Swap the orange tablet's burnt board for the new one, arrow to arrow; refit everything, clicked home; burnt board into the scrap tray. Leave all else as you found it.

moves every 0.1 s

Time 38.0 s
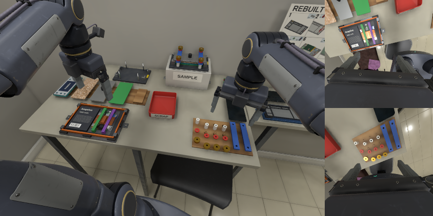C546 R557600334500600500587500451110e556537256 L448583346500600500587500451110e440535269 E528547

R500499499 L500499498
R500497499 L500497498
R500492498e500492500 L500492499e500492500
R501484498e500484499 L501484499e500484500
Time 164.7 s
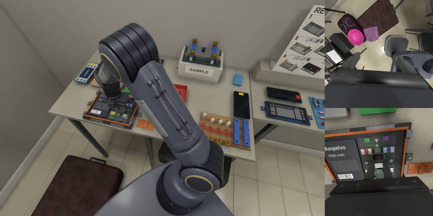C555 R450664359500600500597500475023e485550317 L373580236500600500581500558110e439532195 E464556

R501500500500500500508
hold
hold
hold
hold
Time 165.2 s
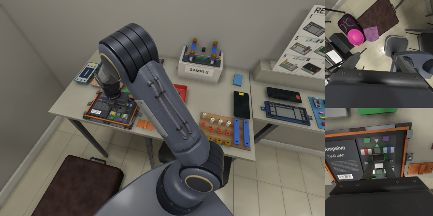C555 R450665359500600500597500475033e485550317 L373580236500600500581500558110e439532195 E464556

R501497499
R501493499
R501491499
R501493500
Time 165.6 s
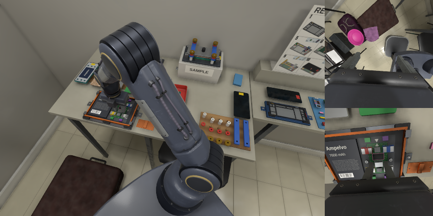C555 R450663359500600500597500475031e486549316 L373580236500600500581500558110e439532195 E464556

hold
R501499500
R501499499500500500469
hold
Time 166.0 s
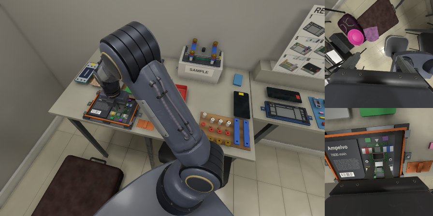C555 R450662359500600500597500475017e486549316 L373580236500600500581500558110e439532195 E464556

hold
hold
hold
R501501500
hold
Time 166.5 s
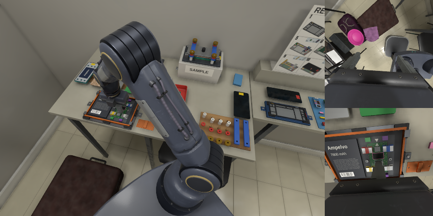C555 R450662359500600500597500475000e486549316 L373580236500600500581500558110e439532195 E464556

R501501500
hold
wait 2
R501501499
R501503499
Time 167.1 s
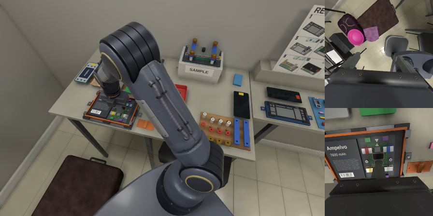C555 R450663359500600500597500475000e486549316 L373580236500600500581500558110e439532195 E464556

R501506499
R501508500
R501510500
R501512500
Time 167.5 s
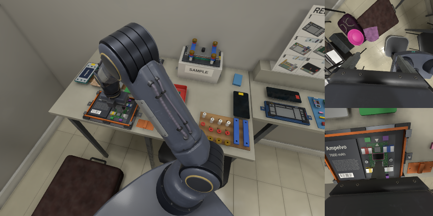C555 R450663360500600500597500475000e485550317 L373580236500600500581500558110e439532196 E464556

R502513500
R501514500
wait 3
R501509500
R501504500
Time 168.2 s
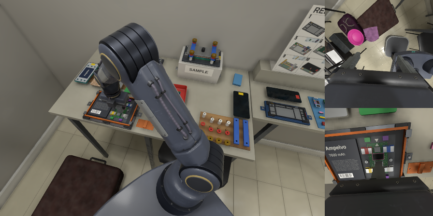C555 R450663359500600500597500475000e485550317 L373580236500600500581500558110e439532196 E464556

R501498500
R503492500500500501538e502495494
R513483499e511488492
R527480498e522482493
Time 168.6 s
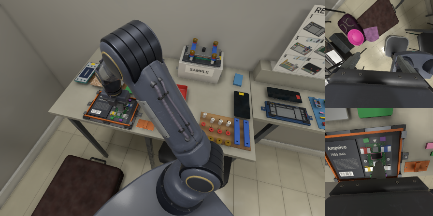C555 R453659359500600500597500475000e487547314 L373580236500600500581500558110e439532195 E464556

R543485498e530480497
R554494499e533483500
R560499499e535485502
R560501499e535488502
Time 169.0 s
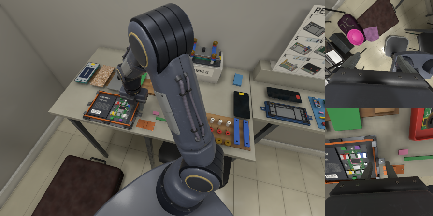C555 R475657358499600500597501475038e500540314 L373580236500600500581500558110e439532195 E464556

R559504498500501499500e533491504
R555509498e527495506
R538517498
R520522499
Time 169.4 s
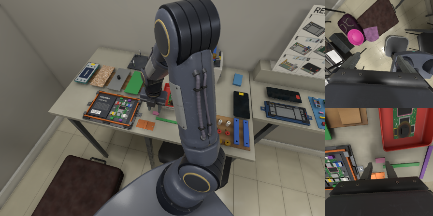C555 R493662357500600500596500474038e511538316 L373580236500600500581500558110e439532195 E464556

R506516500
R502507500
hold
hold
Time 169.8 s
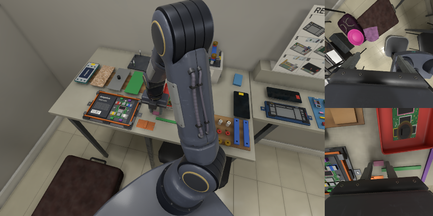C555 R494665357500600500597500474038e510540319 L373580236500600500581500558110e439532195 E464556

R500503499
R500506499
R501506499
R501505500
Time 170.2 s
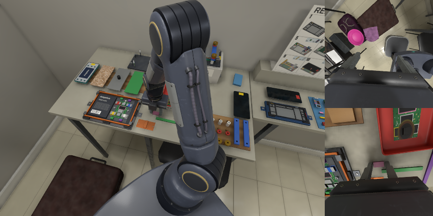C555 R494667357500600500596500474038e509541320 L373580236500600500581500558110e439532195 E464556

hold
R500501499
hold
R501500499501500500462
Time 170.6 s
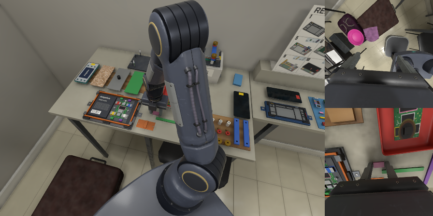C555 R494668357500600500596500474038e508541321 L373580236500600500581500558110e439532195 E464556

hold
hold
hold
hold
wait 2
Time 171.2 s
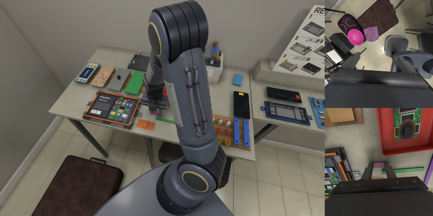C555 R494668357500600501596500474031e508541321 L373580236500600500581500558110e439532195 E464556

hold
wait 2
R501498499
R501494499
R499486500
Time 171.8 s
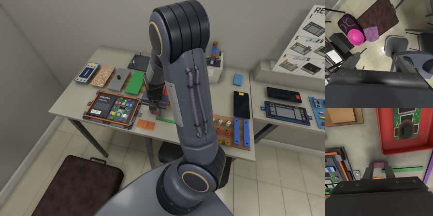C555 R494666357500600501597500474031e508541320 L373580236500600500581500558110e439532195 E464556

R496476500
R486473502
R471480504
R458489506
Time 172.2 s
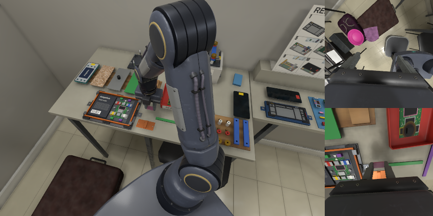C555 R485657359500600501596500474031e509538315 L373580236500600500581500558110e439532195 E464556

R453496507
R450498507
R451499507500499501500
R452501506
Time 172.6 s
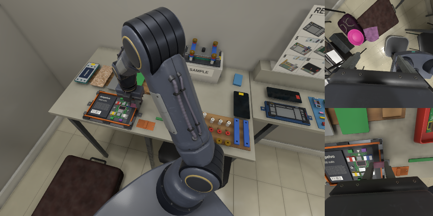C555 R468657362501600500597500474031e497542315 L373580236500600500581500558110e439532195 E464556

R454504507
R462509505
R477514503
R491513501
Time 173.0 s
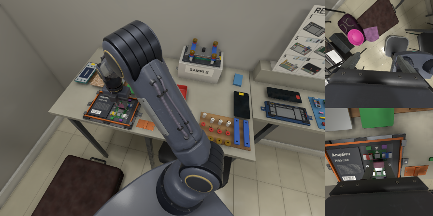C555 R452661364500600500597500475031e487549317 L373580236500600500581500558110e439532195 E464556

hold
R501501500
hold
hold
R501502500499500500500
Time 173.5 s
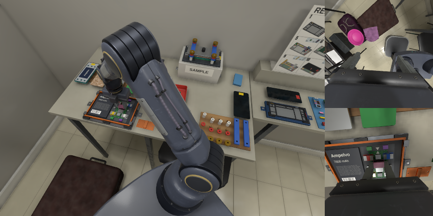C555 R451662364500600501597500474031e486550318 L373580236500600500581500558110e439532195 E464556

R501504500
R502504500
R501503500
R501502500
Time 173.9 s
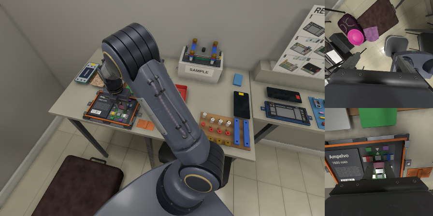C555 R452664364500600500597500474031e485551319 L373580236500600500581500558110e439532195 E464556

R501501500500500500510
R501500500500500500508
hold
hold
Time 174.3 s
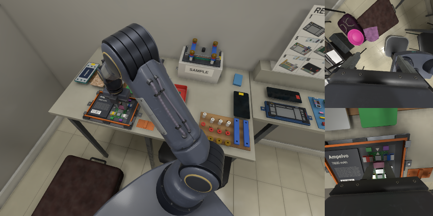C555 R451664365500600500597500474038e485551319 L373580236500600500581500558110e439532195 E464556

hold
hold
R501499499
R501496499
R501492499
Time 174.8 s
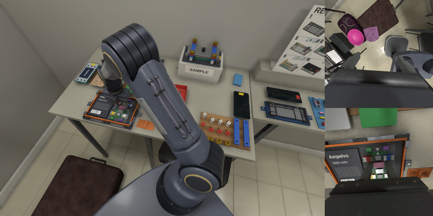C555 R452664364500600500597500474039e485551319 L373580236500600500581500558110e439532195 E464556

R501492500
R501494500
hold
hold
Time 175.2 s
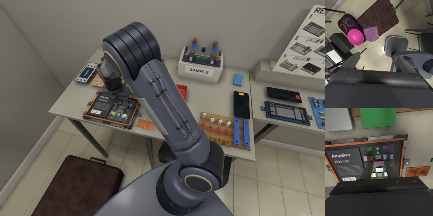C555 R452662364500600500597500474039e486550318 L373580236500600500581500558110e439532195 E464556

R501500499500500500461
hold
hold
hold
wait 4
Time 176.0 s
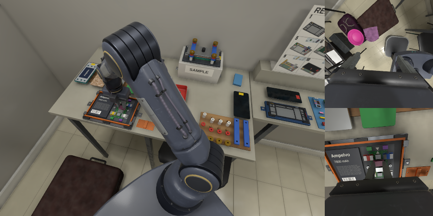C555 R452662364500600500597500474013e486550318 L373580236500600500581500558110e439532195 E464556

hold
hold
hold
R501500499
R501501499
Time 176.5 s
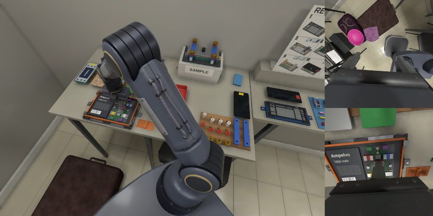C555 R452662364500600500597500474000e486550318 L373580236500600500581500558110e439532195 E464556

hold
R501500500
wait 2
R501501500
R501503500
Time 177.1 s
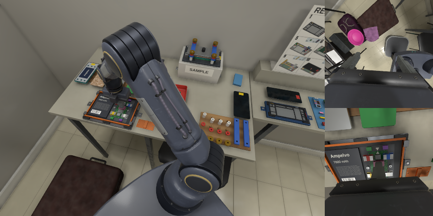C555 R452663364500600500597500474000e486550319 L373580236500600500581500558110e439532195 E464556

R501506499
R501508499
R501510499
R501512499500500500500
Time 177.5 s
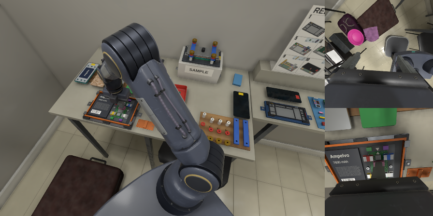C555 R451663365500600500597500474000e485551320 L373580236500600500581500558110e439532196 E464556

R501513499
R501514499
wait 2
R501509499
R501504499
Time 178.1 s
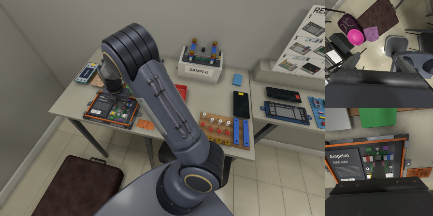C555 R451663365500600500597500474000e485551319 L373580236500600500581500558110e439532196 E464556

R501498499
R502492498500500500520
R509484494
R518479487
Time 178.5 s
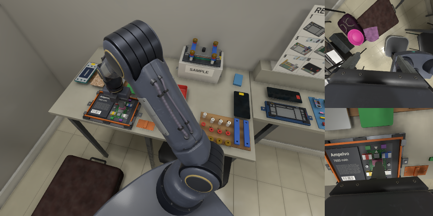C555 R453661364500600500597500475000e487549317 L373580236500600500581500558110e439532195 E464556

R530484478
R539493472
R544499469
R544501469
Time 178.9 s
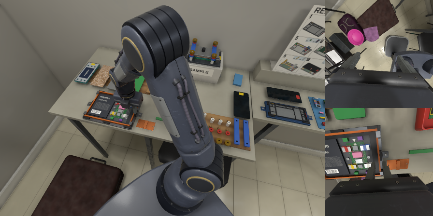C555 R466657353500600500597500474020e498540311 L373580236500600500581500558110e439532195 E464556

R542505469
R538511472
R525516482
R513519491
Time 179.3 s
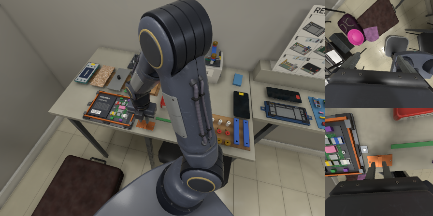C555 R481662342500600500597500474020e505536308 L373580236500600500581500558110e439532195 E464556

R505513497
hold
R500500500
hold
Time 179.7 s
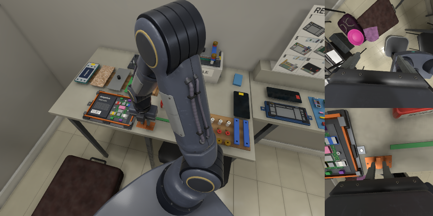C555 R482664342500600500597500474020e504537310 L373580236500600500581500558110e439532195 E464556

hold
R501503499
R501506499
R501507499
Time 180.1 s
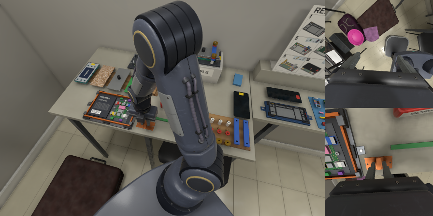C555 R482666342500600500597500474020e503538311 L373580236500600500581500558110e439532195 E464556

R501505500
R501503500
hold
hold
R501500499500501500480
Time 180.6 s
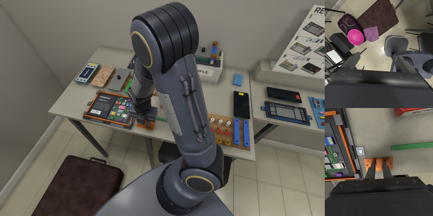C555 R482667342500600500597500474020e502539312 L373580236500600500581500558110e439532195 E464556

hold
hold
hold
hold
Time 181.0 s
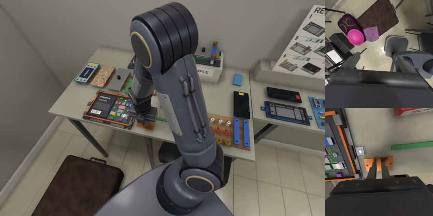C555 R482667342500600500596500474013e502539312 L373580236500600500581500558110e439532195 E464556

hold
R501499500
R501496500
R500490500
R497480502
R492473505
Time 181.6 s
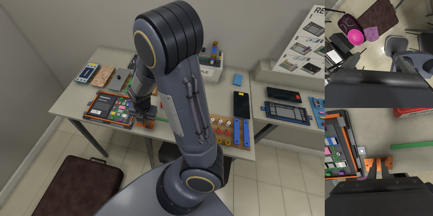C555 R481663342500600500596500473013e504537310 L373580236500600500581500558110e439532195 E464556

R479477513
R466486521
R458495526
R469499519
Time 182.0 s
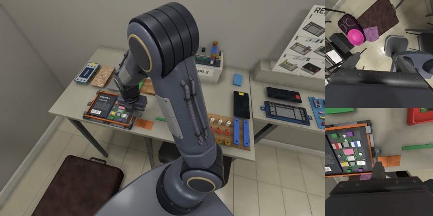C555 R469657350501600500596499473000e500539309 L373580236500600500581500558110e439532195 E464556

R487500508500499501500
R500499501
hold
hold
